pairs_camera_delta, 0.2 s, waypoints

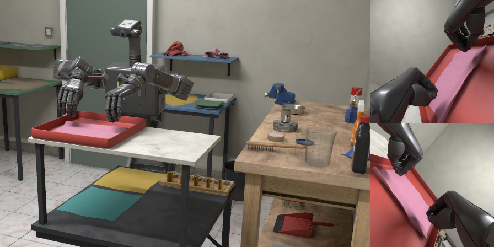R -416 -38 1653, -15 98 -12, 10 -11 -99, 0, tips 15 45 123, 22 52 126, 5 49 125, -12 49 121, -28 51 109. L -261 -17 1600, -14 99 -8, 62 15 77, 0, tips 14 -44 123, 20 -51 126, 4 -50 125, -13 -49 122, -28 -51 109. Base. Camera 767, 3 -97 -25

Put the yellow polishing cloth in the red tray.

R: position x=+6 y=-26 z=+21 rotation rx=+1.1 ry=+1.3 rz=-0.8 grip=+3 thumb thumb_x=-1 thumb_y=-7 thumb_z=+1 index index_x=+0 index_y=+3 index_z=+0 middle middle_x=-1 middle_y=+6 middle_z=+1 ring ring_x=+0 ring_y=+6 ring_z=+0 little little_x=+0 little_y=+6 little_z=+0 | L: position x=+10 y=-26 z=+22 rotation rx=+1.2 ry=-0.9 rz=-0.2 grip=+4 thumb thumb_x=+1 thumb_y=+6 thumb_z=+1 index index_x=+2 index_y=-6 index_z=+1 middle middle_x=-1 middle_y=-6 middle_z=+1 ring ring_x=+0 ring_y=-6 ring_z=+0 little little_x=+0 little_y=-5 little_z=+0 | base forward=+0 left=+0 turn_left=+0.0
